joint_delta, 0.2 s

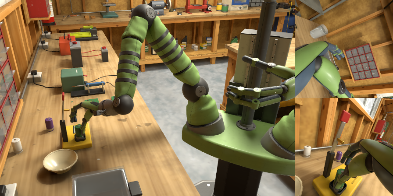R joints 44 15 28 129 74 -82 -18, 463 -592 92, 21 -49 -84, -25 -86 44, 58, tips 15 5 146, 23 77 144, 6 78 144. L joints -18 -6 -2 123 92 31 -15, 509 15 452, 2 -100 6, -96 -1 27, 118, tips 15 27 141, 23 -110 144, 6 -110 144. Torso joints 423. Camera 1118 104 680, -78 -44 -45, -49 87 -1

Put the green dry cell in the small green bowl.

R502522494503482493523501t500499500i500499500m500499500
